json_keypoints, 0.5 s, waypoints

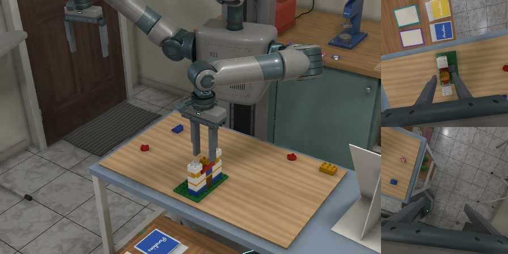R 422 -432 269, 0 0 -100, 0 -100 0, 128. L 700 138 130, 0 0 -100, -26 -97 0, 48. Base. Camera 1887 648 1009, -78 -36 -52, -41 91 -3
{"right": {"points": [422.8, -432.2, 389.1, 422.3, -357.9, 269.3, 422.4, -505.9, 269.0]}, "left": {"points": [700.2, 137.2, 249.8, 691.1, 104.7, 129.8, 709.0, 170.5, 129.9]}, "base": [0.0, 0.0, 0.000]}

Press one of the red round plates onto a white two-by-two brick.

{"right": {"points": [420.7, -432.1, 390.1, 420.3, -357.8, 270.3, 420.3, -505.8, 270.0]}, "left": {"points": [568.4, 248.7, 255.9, 550.4, 219.1, 135.9, 586.5, 278.7, 136.0]}, "base": [-0.1, 0.0, 0.000]}
